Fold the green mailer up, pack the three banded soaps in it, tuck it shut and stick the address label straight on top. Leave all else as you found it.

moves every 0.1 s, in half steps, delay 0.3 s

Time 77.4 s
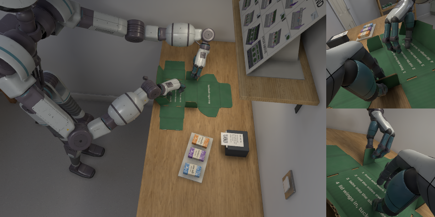C554 R519831524521593529588469536035t521531653i530586655m506586654e394811433 L549827555475596485503516599002t522455653i530432655m506433655e459775595

L504504500t504467485i499519490m501513493
L502500499501500495500t504468485i499520490m501514493
L494496497502500487500
L485490497506500478500m501514493
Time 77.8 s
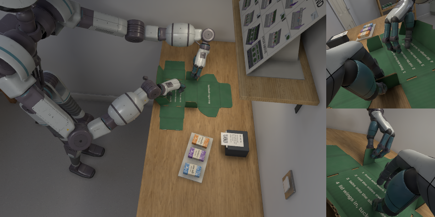C554 R519831525521593529588469536035t521530653i530586655m506586654e394811433 L549828555475596485503516599000t522452653i530435654m506434655e459775595

L476486498508502470500i496519491
L467486499507502464500
L463486501506502462500
Rt498489502 L463488501506500462500
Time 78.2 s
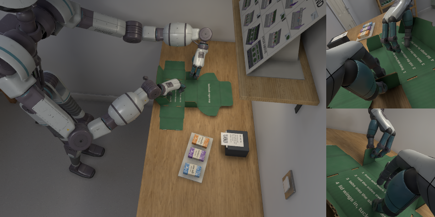C554 R520831525521593529588469536035t521530653i530586655m506586654e394811433 L548826554484598487505514599000t523452652i533436653m506434655e453781600

L465490500507500461500
L462494499506498462500
Rt497491501 L461498500503498461500
L459502501502500460500i503521490e411542542
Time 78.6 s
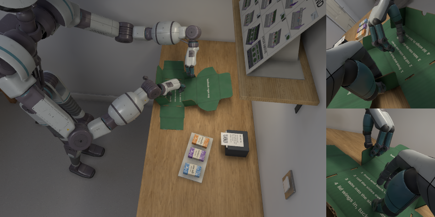C554 R519831525521593529588469536036t522529653i530586655m506586654e394811433 L542824554511599493508506599000t520452652i525435653m505435654e438792613

R502530499t496492501 L459508501500500461500
Rt495492501 L460514498498502462500
L459522501497502463500
Rt494493501 L462528502497502463500t505467485i494520490m502510495
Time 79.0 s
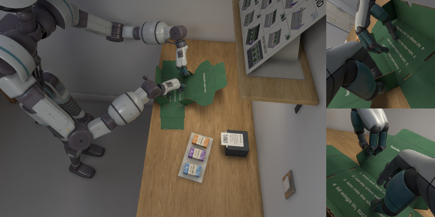C554 R519831525520593529588469536037t523528653i530586655m506586654e394811433 L535823555539592497507500600000t520452652i528434654m505436654e421800623

L463534501496502465500
R504528500 L469538499497502471500
Rt494492501 L481540499499502482500
L493540500500500493500
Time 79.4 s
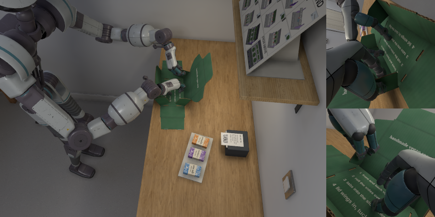C554 R519831525520593529588469536036t523529653i530586655m506586654e394811433 L529823555564577496507499600000t521453653i534435654m506437653e402807629

L500540500
L504538500
Le504506491
R508530498
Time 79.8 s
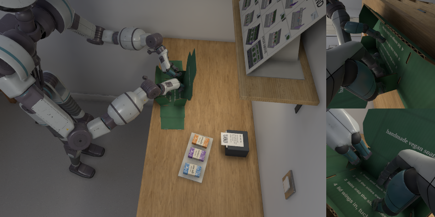C554 R519831525521593529588469536035t521530653i530586655m506586654e394811433 L524826556577564495507499600000t520453652i533435654m507437654e389812630

hold
R510530497
R510510497502500499500
R509480495504500500500
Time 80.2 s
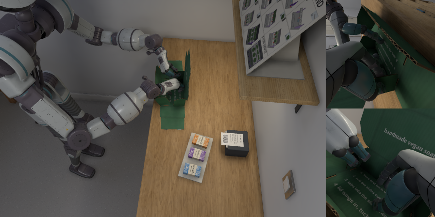C554 R518831525521593529588469536035t521531653i530586655m506586654e394811433 L523827556577563495507499600000t519452652i533435654m507436653e387813629

R506444487512502505500t495490500
R500410477522506510500t500499500
R495402468530508515500t504506499e503482466
R493404465533508518500t504507499e508468442
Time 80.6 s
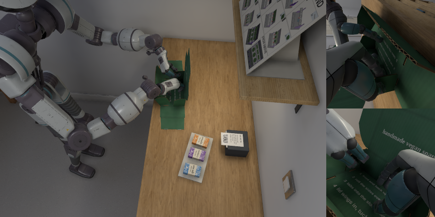C554 R519828525520593531588469535041t518524654i530586655m506586654e394811433 L524827556577564495507500600000t519452652i533435654m507436653e387813629

R498410453535508517500e506468439
R504418440536508518500
R509428428537506520500t501501500
R512428421536506518500
